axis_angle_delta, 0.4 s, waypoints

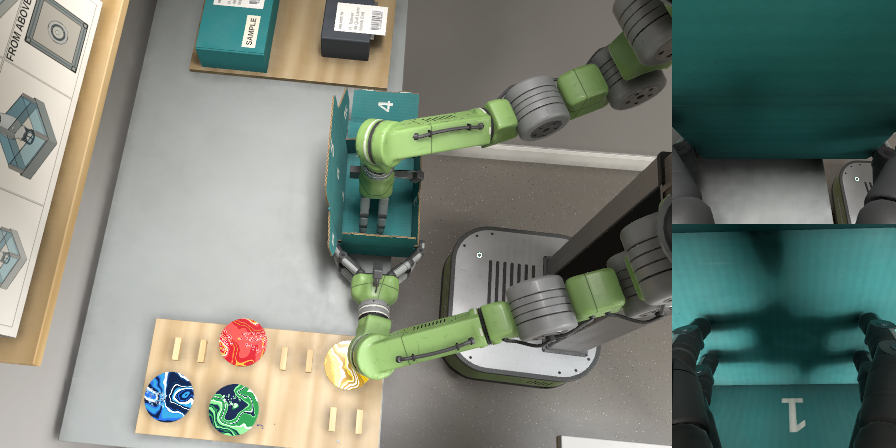R 497 -14 19, 1 0 -100, -5 100 0, 125, tips 17 -70 148, 18 71 148, -18 73 147, -18 -72 148. L 481 92 31, 6 -95 -30, -100 -5 -4, 126, tips 18 90 135, 18 -93 135, -18 -82 141, -18 85 140. Base. Camera 508 511 1287, 4 -34 -94, -99 -12 0

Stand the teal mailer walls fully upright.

right position: -0.1 0.0 0.4; rotation: 0.59 -0.81 0.05 0.2; gripper: 12.6; thumb: 0.1 -0.4 -0.1; index: 0.0 0.2 -0.1; middle: 0.0 0.1 0.0; ring: 0.0 -0.2 -0.1
left position: -0.1 -0.1 -0.1; rotation: 0.34 -0.72 -0.61 0.2; thumb: 0.0 -1.9 0.8; index: 0.0 3.4 1.5; middle: 0.0 4.3 0.9; ring: 0.0 -4.5 1.0
base: 0.0 0.0 0.0
